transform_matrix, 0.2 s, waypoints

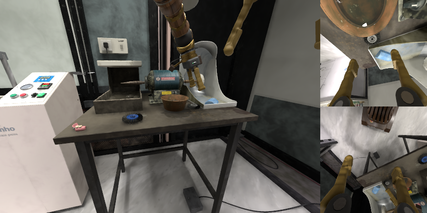R 431 9 219, 0 0 -100, 0 100 0, 100. L 680 189 111, 22 -28 -93, 78 63 0, 85. Camera 164 51 180, 79 52 -32, 55 -83 -1
right matrix: -1.000 0.000 -0.001 0.431 0.000 1.000 -0.002 0.009 0.001 -0.002 -1.000 0.219; gripper: 0.100
left matrix: -0.590 0.776 0.222 0.680 0.724 0.630 -0.279 0.189 -0.357 -0.004 -0.934 0.111; gripper: 0.085

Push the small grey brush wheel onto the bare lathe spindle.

right matrix: -1.000 0.001 0.000 0.431 0.001 1.000 -0.002 0.009 0.000 -0.002 -1.000 0.219
left matrix: -0.590 0.776 0.222 0.680 0.724 0.630 -0.280 0.190 -0.357 -0.005 -0.934 0.097
